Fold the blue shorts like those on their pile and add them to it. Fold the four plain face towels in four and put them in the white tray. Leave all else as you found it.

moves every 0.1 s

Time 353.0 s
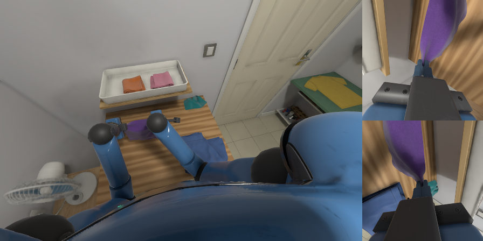C557 R465641348484579559478439576005e523648279 L419640335484579560521562424004e440652246

hold
hold
hold
hold
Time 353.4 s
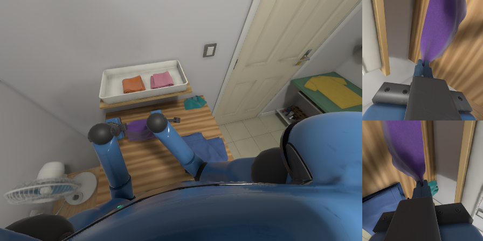C557 R465641348484579559478439576005e523648279 L419640335484579560521562424004e440652246

hold
hold
hold
hold
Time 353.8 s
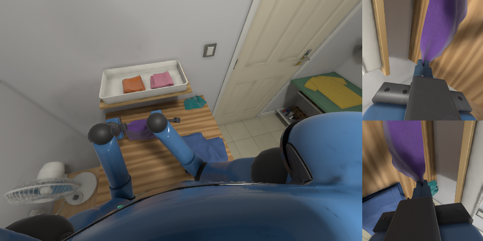C557 R465641348484579559478439576005e523648279 L419640335484579560521562424004e440652246

hold
R499501497 L499501497499500500500
R498502495499500500500 L498503495
R498504492498500500500 L497504492499500500500
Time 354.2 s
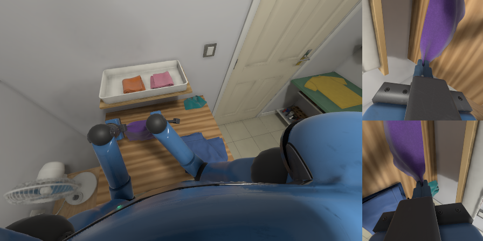C557 R465642346484580558478439577005e523648278 L418641334484579559521561424004e440652246

R498505490498500500500 L497505490498500500500
R498507488498501500500 L496507488497500500500
R497509487497501499500 L495509487497500499500
R498512486496500499500 L495512485497500499500
